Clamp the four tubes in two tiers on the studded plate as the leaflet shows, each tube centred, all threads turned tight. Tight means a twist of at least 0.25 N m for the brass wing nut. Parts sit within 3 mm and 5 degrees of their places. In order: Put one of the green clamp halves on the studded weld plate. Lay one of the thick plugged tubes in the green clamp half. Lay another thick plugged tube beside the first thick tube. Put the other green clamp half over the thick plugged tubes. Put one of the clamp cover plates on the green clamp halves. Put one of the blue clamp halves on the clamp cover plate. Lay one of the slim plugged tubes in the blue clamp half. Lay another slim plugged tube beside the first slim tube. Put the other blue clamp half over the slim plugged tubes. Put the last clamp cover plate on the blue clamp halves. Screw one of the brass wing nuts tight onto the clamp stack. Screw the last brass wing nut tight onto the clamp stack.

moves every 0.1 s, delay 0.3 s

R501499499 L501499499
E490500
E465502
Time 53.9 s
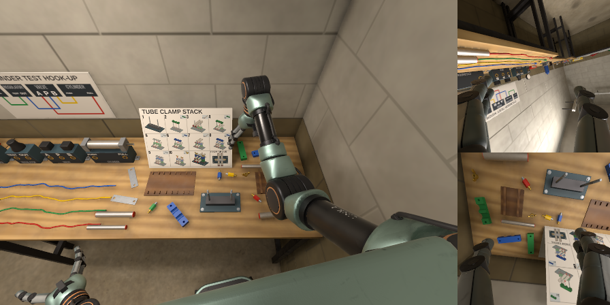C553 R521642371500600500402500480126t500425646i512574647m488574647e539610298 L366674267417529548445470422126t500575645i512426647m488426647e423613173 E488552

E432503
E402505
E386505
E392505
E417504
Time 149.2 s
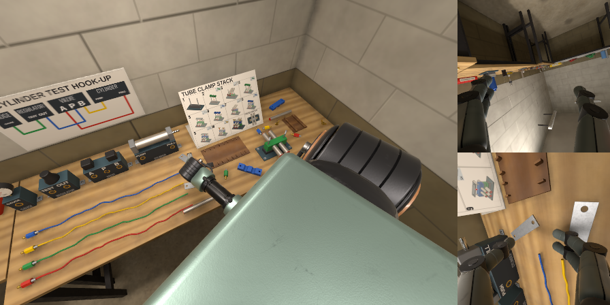C555 R461690364483582555525558422060t500461645i512538647m488539647e529631279 L370674182405529490500470405126t500575645i512426647m488426647e471612139 E453554

R501499500t500490503i500511502m500510502
Rt500477503i500523502m500519502
Rt500473501i500527501m500530500
Rt500477498i500525498m500527498
Rt500485497
Ri500509498
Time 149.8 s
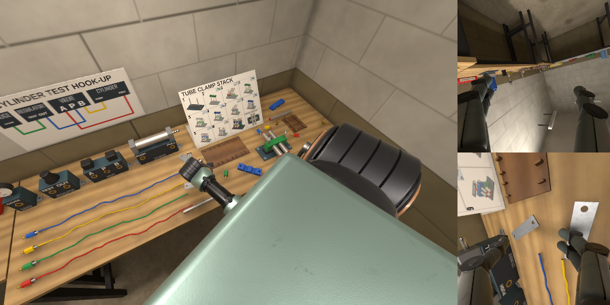C555 R461690364483582555525558422089t500446649i512553649m488551649e529631279 L370674182405529490500470405126t500575645i512426647m488426647e471612139 E453554

Rt500495498
Rt500498500
R502499498499500501500t500504500i500495500m500496500
R509497487497499503500t500513500i500488500m500489500
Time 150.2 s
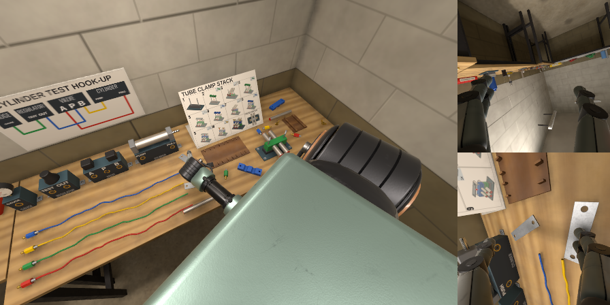C555 R461690364483582555525558422126t500427646i512573647m488573647e529631279 L370674182405529490500470405126t500575645i512426647m488426647e471612139 E453554

R517496474494497506500t500512500i500488500m500489500
R525494462491496509500t500510499i500489499m500490499
R528493457490495511500t500506500i500489500m500490500
R526493460491495510500t500505500i500488500m500489500
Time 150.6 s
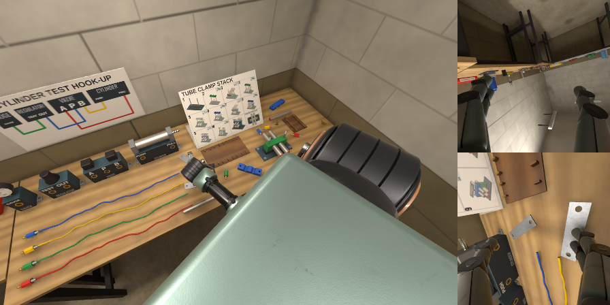C555 R463689361480583552524556421115t500434646i512566647m488566647e531632278 L370674181405529490500470405126t500575645i512426647m488426647e471612139 E453554

R520495470493496508500t500505500i500488500m500488500
R510497484t500506500i500488498m500489500
R504500494498499502500t500507499i500488492m500489495
R499500500t500508499i500487487m500488490
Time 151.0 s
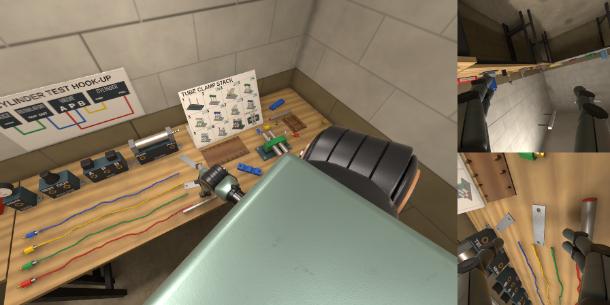C555 R472687345466585540522549416093t500442646i512552647m488554647e548631269 L369674182405529490500470405126t500575645i512426647m488426647e470612140 E453554

Rt500509499i500488486m500487484
Rt500509495i500496493m500490488
Rt500509492i500497496m500497493
R501500500499500499500t500510489m500498498
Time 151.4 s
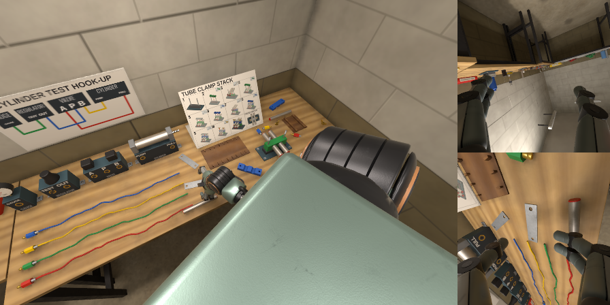C555 R474686342463585538522547415069t500451645i512536637m488538640e554630267 L370674182405529490500470405126t500575645i512426647m488426647e471612139 E453554

R497506505495501495500t500511491i500500499m500501500
R491513510489502490500t500509499i500496498m500495499
R485520516483503485500t500499500i500499500m500499500
R482524520480504481500t500500496i500499500
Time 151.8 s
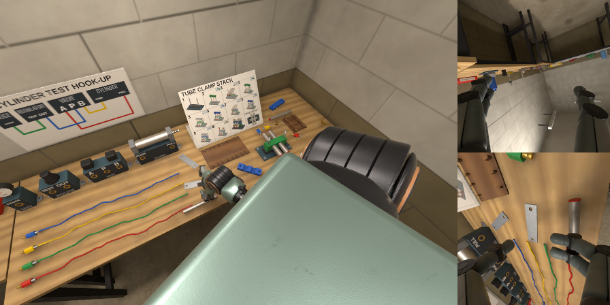C555 R474687342464586537523546414051t500463636i512531631m488531631e554630267 L370674182405529490500470405126t500575645i512426647m488426647e470612139 E453554

R482524520480504481500t500500494
R484523517482503483500t500503498i500497499m500497499
R490521510487502487500t500499500i500500499m500501500
R495519505493502492500t500501499i500498499m500498499
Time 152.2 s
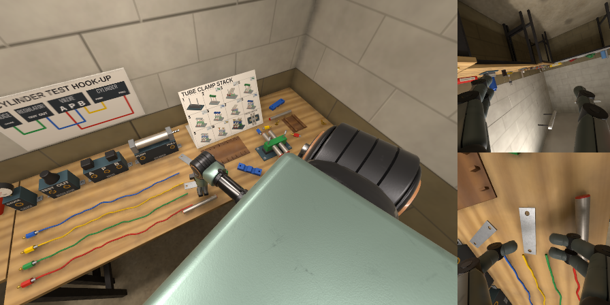C555 R468696348485598516525520405045t500467632i512530631m488530631e538632282 L370674182405529490500470405126t500575645i512426647m488426647e471612139 E453554

R500515500497501497500i500501500m500501500
Rt500501499i500501501m500501500
hold
hold
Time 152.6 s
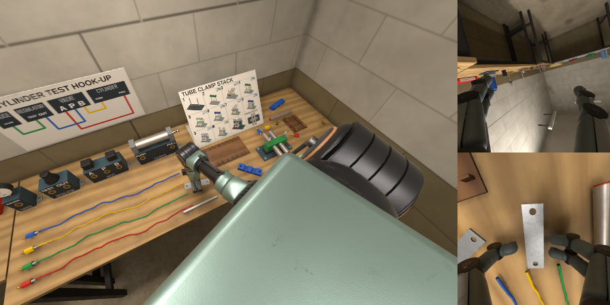C555 R465704352501600500524500403043t500468630i512529630m488529630e521627297 L370674181405529490500470405126t500575645i512426647m488426647e471612139 E453554

hold
R500500500
R500501500
R500502500500500501500
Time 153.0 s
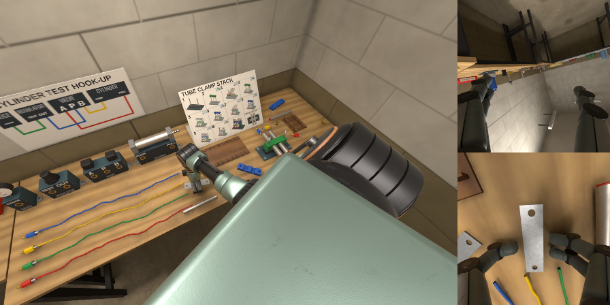C555 R465706352501600500524500403043t500469630i512530631m488530630e520627299 L370674182405529490500470405126t500575645i512426647m488426647e471612139 E453554

R500503499
R501505499
R501505499
R501499500
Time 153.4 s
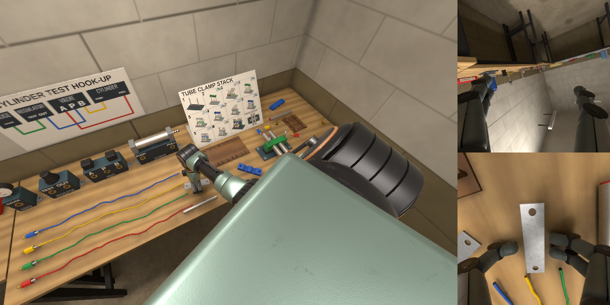C555 R464706352500600500524500403043t500469630i512530631m488530630e520627299 L370674182405529490500470405126t500575645i512426647m488426647e471612139 E453554

Rm500500501
hold
hold
hold
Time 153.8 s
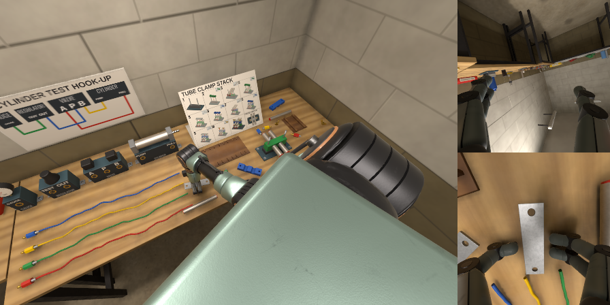C555 R464707352500600500524500403044t500469630i512530631m488530630e519626299 L370674182405529490500470405126t500575645i512426647m488426647e471612140 E453554

hold
Rt500505500i500496500m500496500
Rt500506500i500495500m500495500
Ri500495500m500495500
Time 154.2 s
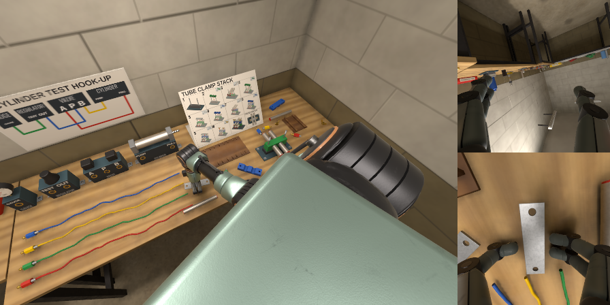C555 R464707352500600500524500403044t500469630i512530631m488530631e519627299 L370674182405529490500470405126t500575645i512426647m488426647e471612139 E453554

Rt500503500i500495500m500495500
Rt500502500i500495500m500495500
Rt500502500i500495500m500495500
R501500500t500503500i500495500m500495500
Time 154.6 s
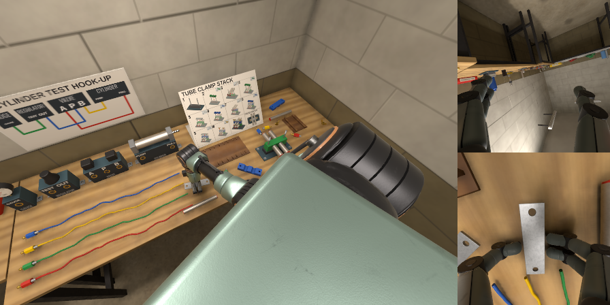C555 R464707352500600500524500403034t500474630i512525631m488525631e519627299 L370674182405529490500470405126t500575645i512426647m488426647e471612139 E453554

Rt500503500i500495500m500495500
Rt500499500i500499500m500499500
R501501499t500501499i500498499m500498499
Rt500502498
Rt500505498i500497499m500497499
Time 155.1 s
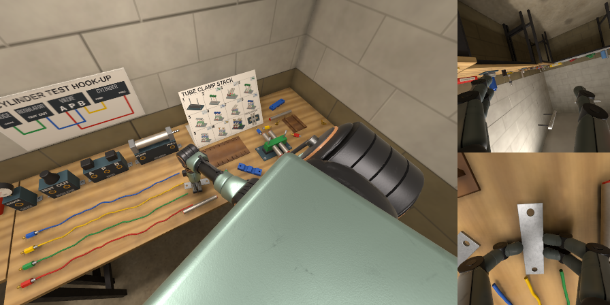C555 R464707352500600500524500403027t500476630i512520631m488520631e519627299 L370674182405529490500470405126t500575645i512426647m488426647e471612139 E453554

R501500500
Rt500504499
hold
R501498500
R501490500
R503481501501501500500
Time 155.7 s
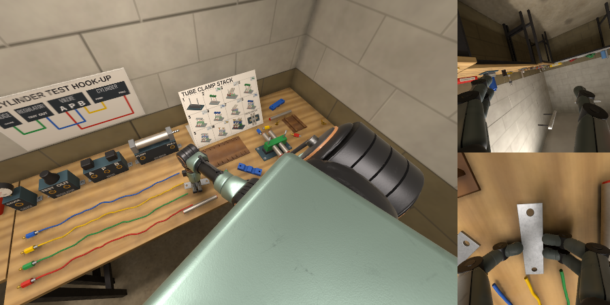C555 R464707352500600500524500403026t500476629i512520631m488520631e519627299 L370674182405529490500470405126t500575645i512426647m488426647e471612139 E453554

R508471507504507501500t500504499i500496499m500496499
R516464514508514503500
R525466523511522505500
R532471529514528507500
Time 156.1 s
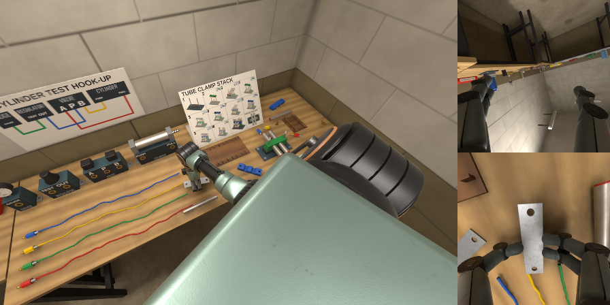C555 R465702352500600501523501403026t500477629i512519631m488519631e521627298 L370674181405529490500470405126t500575645i512426647m488426647e471612139 E453554

R534476532514530509500
R534476534515531511500
R534476534515530513500
R533476532514529514500
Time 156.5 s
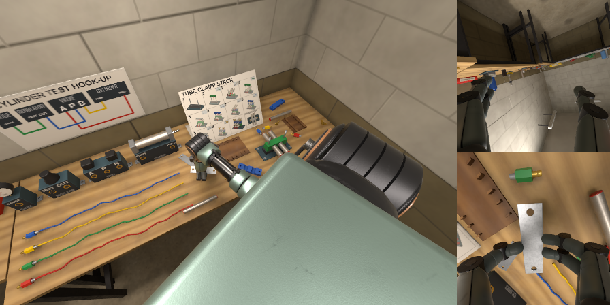C555 R475690363495598518490518402025t500476630i512519631m488519631e532629297 L370674182405529490500470405126t500575645i512426647m488426647e471612139 E453554

R534475533514529517500
R534476533513528518500
R535478532511527519500
R536478532509527520500
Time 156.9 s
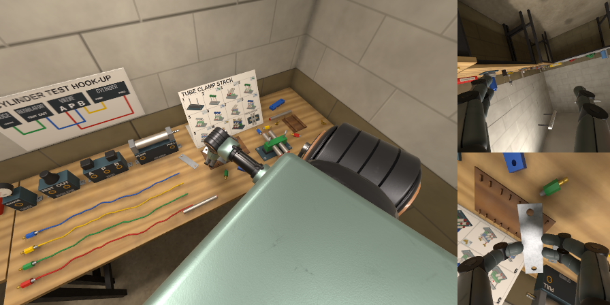C555 R488680377490591541447530421025t500476630i512519631m488519631e551628299 L370674182405529490500470405126t500575645i512426647m488426647e471612139 E453554

R537481530505528522500
R539484528501528522500
R541489525495528521500
R541493521491528519500
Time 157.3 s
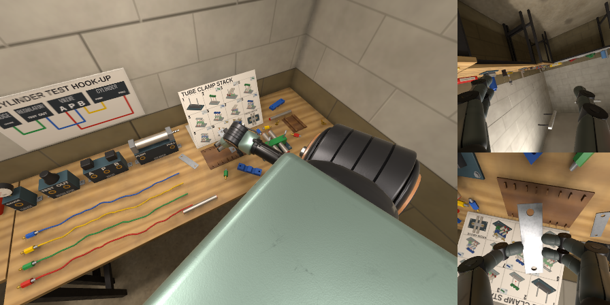C555 R502671391486580558415521451025t500476630i512519631m488519631e569620306 L370673182405529490500470405126t500575645i512426647m488426647e470612139 E453554

R541496517486529517500
R539499514483528514500
R539501512481527512500
R539503511480528510500
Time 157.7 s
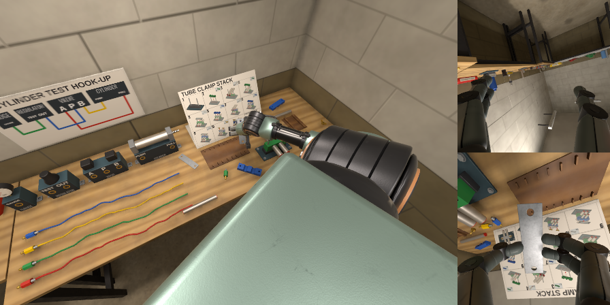C555 R518667400486581557401492488025t500476630i512519631m488519631e585603317 L369673181405529490500470405126t500575645i512426647m488426647e470612139 E453554

R539504510481529508500
R539504511481530506500
R538503510482529504500
R537503510482529503500
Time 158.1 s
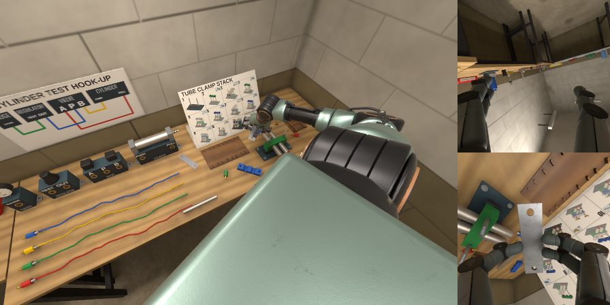C555 R535669405491592538408478531025t500476630i512519631m488519631e590589326 L370673181405529490500470405126t500575645i512426647m488426647e470612139 E453554

R536503510483529502500
R532504509485527500500
R526503506488522498500
R520502504491516498500
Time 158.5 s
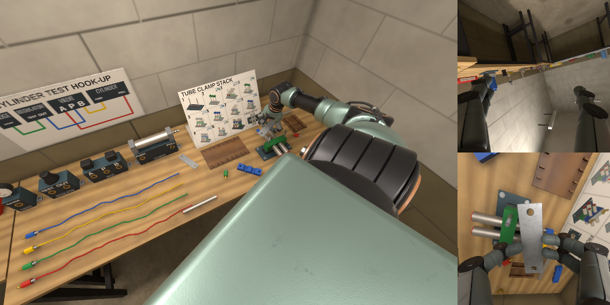C555 R551671409497599516431486571025t500476630i512519631m488519631e585589330 L369673181405529490500470405126t500575645i512426647m488426647e470612139 E453554

R511500501495509498500
R504499499
hold
hold
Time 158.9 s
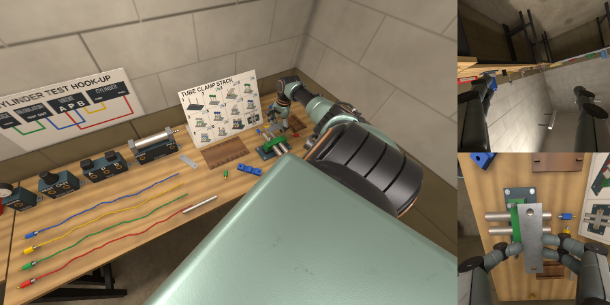C555 R561672412500600500454500589025t500476630i512519631m488519631e574593335 L370673181405529490500470405126t500575645i512426647m488426647e470612139 E453554

hold
hold
R500497498
hold
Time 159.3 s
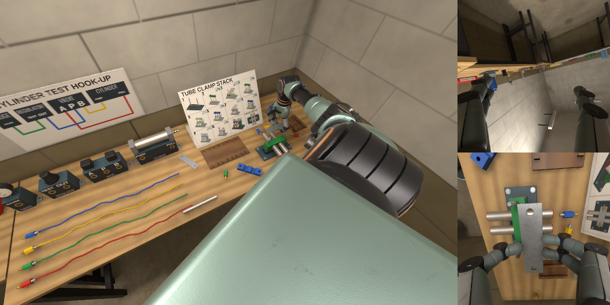C555 R561673412501600499455501589025t500476630i512519631m488519631e572593336 L369673181405529490500470405126t500575645i512426647m488426647e470612139 E453554

hold
hold
R500498493500500501500
R501499486
R503500481500500501500t500505497
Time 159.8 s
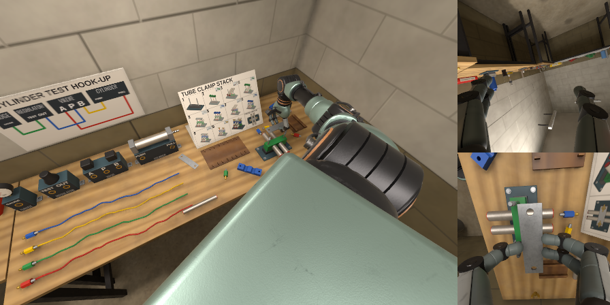C555 R561672412501600499455501589025t500476630i512519631m488519631e573593336 L369673181405529490500470405126t500575645i512426647m488426647e470612139 E453554

R503500481499500502500
R501503486
R500505492
R499504496
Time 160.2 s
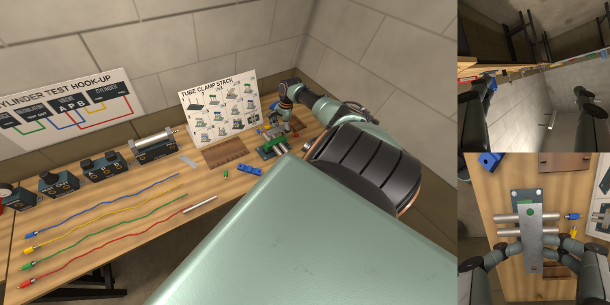C555 R562673406500600499455501589025t500476630i512519631m488519631e579591333 L370673181405529490500470405126t500575645i512426647m488426647e470612139 E453554

hold
hold
hold
hold
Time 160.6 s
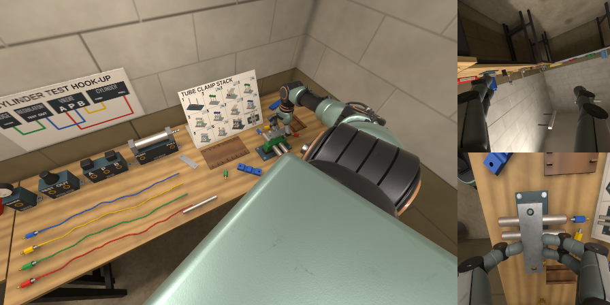C555 R562675404498600498455501589025t500476630i512519631m488519631e582590332 L369673181405529490500470405126t500575645i512426647m488426647e470612139 E453554

R501500498
R501501498500500499500
R501503499
R499503499
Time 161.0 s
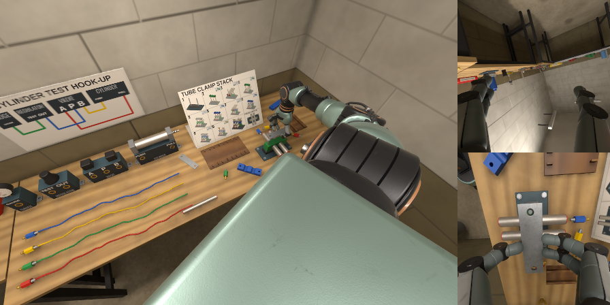C555 R562675404498600498455501589025t500476630i512519631m488519631e582590332 L369673181405529490500470405126t500575645i512426647m488426647e470612139 E453554

R499502499
hold
hold
hold
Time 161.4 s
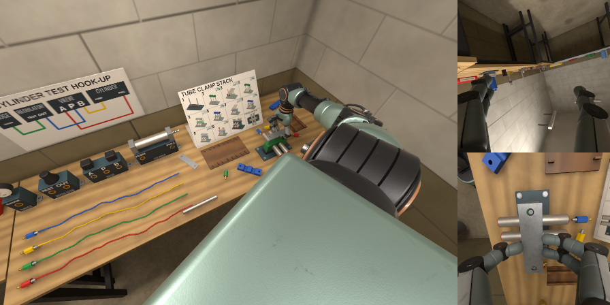C555 R562676403499600498455501589025t500476630i512519631m488519631e581592332 L370673181405529490500470405126t500575645i512426647m488426647e470612139 E453554

R501504499
R501509499
R500515499
R499518499
R499519499
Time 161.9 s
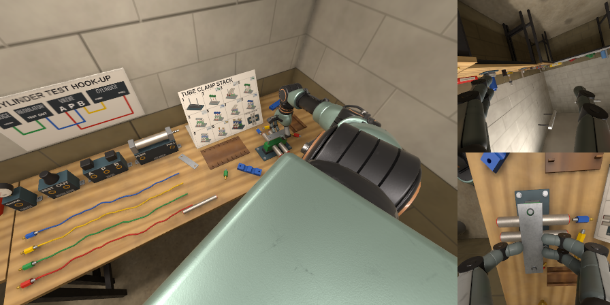C555 R562678404499600498455501589025t500477630i512519631m488519631e580593332 L369673181405529490500470405126t500575645i512426647m488426647e470612139 E453554

R500515499
R500511499
R500508499
R500503499
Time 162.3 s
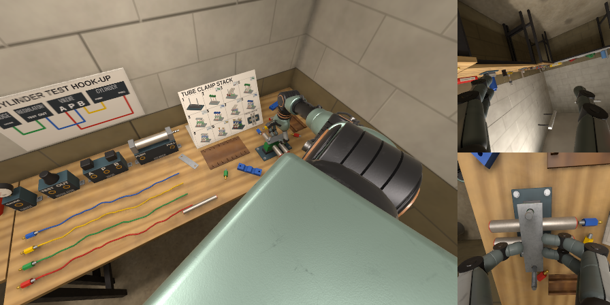C555 R562685404499600498455501589025t500477630i512519631m488519631e575597331 L370673181405529490500470405126t500575645i512426647m488426647e470612139 E453554

hold
hold
hold
Rt500502499i500498499m500498499
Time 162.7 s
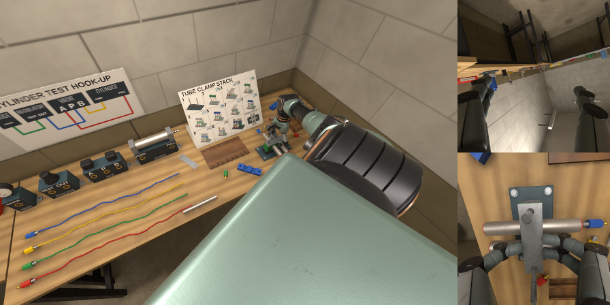C555 R562689404499600498455501589025t500477630i512519631m488519631e572600332 L370673181405529490500470405126t500575645i512426647m488426647e470612139 E453554

Rt500501500i500499500m500499500
Rt500498500i500502500m500502500
Rt500497500i500503500m500503500
Rt500495500i500506500m500506500
Rt500495500i500508500m500508500
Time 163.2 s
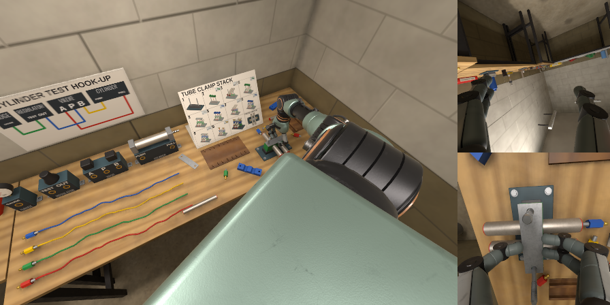C555 R562689404499600498455501589025t500476630i512519631m488519631e572600332 L370673181405529490500470405126t500575645i512426647m488426647e470612139 E453554

hold
Ri500504499
hold
Rm500501499
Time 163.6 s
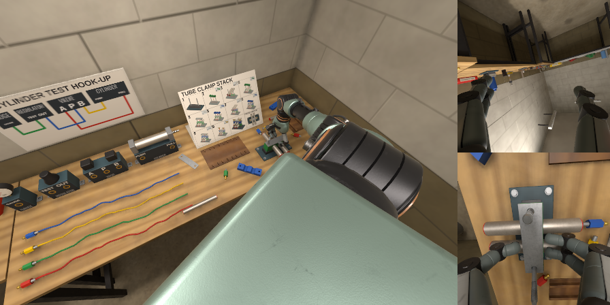C555 R562689404499600498455501589037t500471630i512525631m488525631e572600332 L370673181405529490500470405126t500575645i512426647m488426647e470612139 E453554

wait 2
R500491499t500501500
R500476500
R501465499
R500463499
R500473497
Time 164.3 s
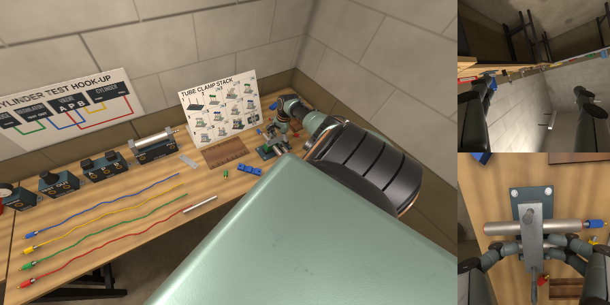C555 R562688404499600498455501589041t500470630i512528630m488528630e573599332 L370673181405529490500470405126t500575645i512426647m488426647e470612139 E453554

R499485499
hold
hold
hold
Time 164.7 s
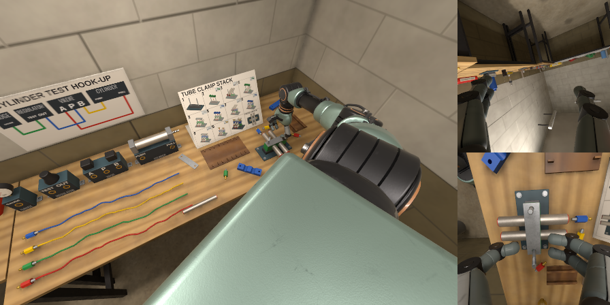C555 R562675404500600499455501589040t500471630i512528630m488528630e581591332 L369673182405529490500470405126t500575645i512426647m488426647e470612139 E453554

hold
Rm500500501
Rt500495506i500506506m500505506
Rt500483513i500520514m500519514
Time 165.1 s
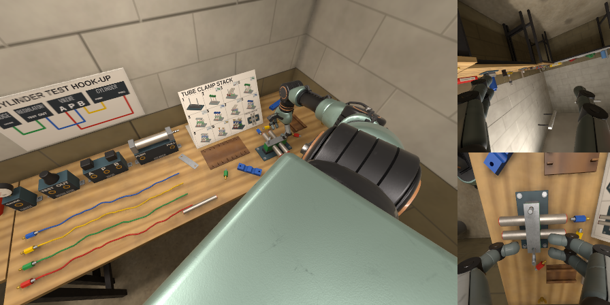C555 R562674404499600498455501589040t500471630i512528630m488528630e582590332 L370673181405529490500470405126t500575645i512426647m488426647e470612139 E453554

Rt500469516i500536516m500535516
Rt500464511i500539510m500539510
Ri500526503
Rt500483499i500513499m500513499
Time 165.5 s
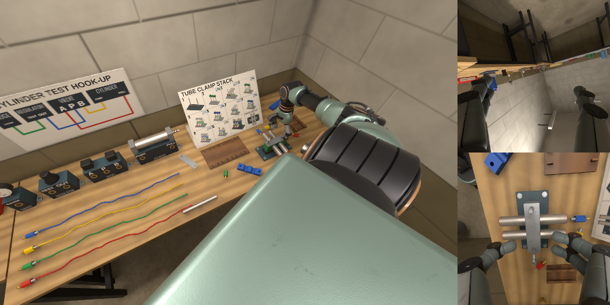C555 R562674404499600498455501589062t500461639i512540640m488540641e582590332 L369673181405529490500470405126t500575645i512426647m488426647e470612139 E453554

Rt500492498
hold
R499499498501501500500t500503499i500495500m500496500
R489500493506504499500t500512500i500487500m500488500
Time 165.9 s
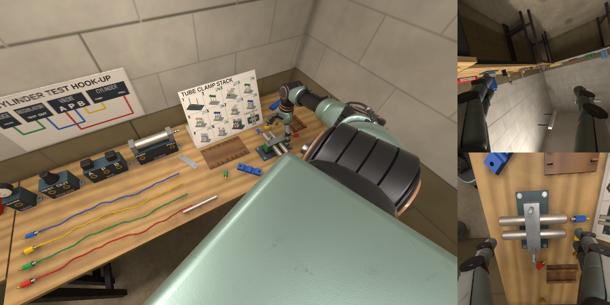C555 R562674404499600498455501589126t500428647i512573647m488574647e582590332 L369673181405529490500470405126t500575645i512426647m488426647e470612139 E453554

R476502487512507499500t500512500
R464504478517510499500t500510500i500489500m500489500
R457506471520512500500t500507500i500489500m500490500
R457507465520515503500t500505500i500488500m500489500
